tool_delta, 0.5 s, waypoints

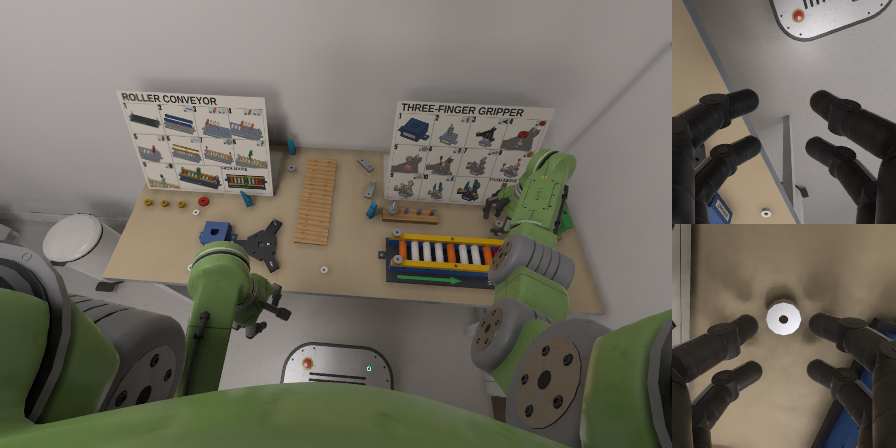R 484 770 419, 0 100 0, 19 0 -98, 33, tips 19 -24 147, 18 25 147, -18 24 147, -18 -24 146. L -165 652 133, 0 100 0, -42 0 -91, 33, tips 19 24 147, 18 -25 146, -18 -24 146, -18 24 147. Base. Camera 802, 0 88 47, 100 0 0

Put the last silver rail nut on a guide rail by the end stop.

R500500515501500500501t500500500i500500500m500499500r500500500 L500500500500500500501i500500500m500500500r500500500 B500500500
